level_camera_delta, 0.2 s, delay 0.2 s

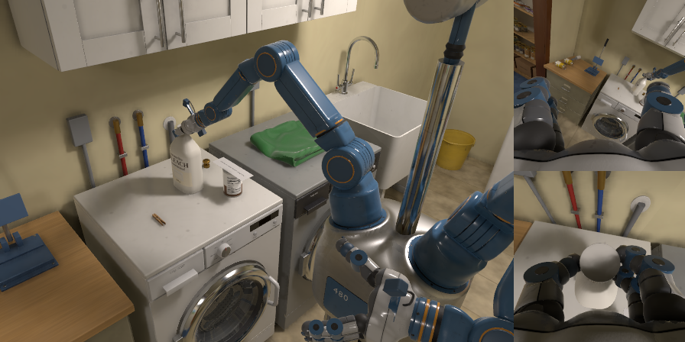R -255 675 1342, -63 59 51, 63 -1 78, 34, tips 0 -31 115, 15 28 117, -15 23 118. L 123 477 423, -88 7 48, 41 -42 81, 115, tips 0 72 116, 15 -71 117, -15 -71 117. Camera 932, 1 54 84, 100 -2 0

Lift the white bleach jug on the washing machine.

R500491499502500496484t500516493i500487495m500488494 L500500500
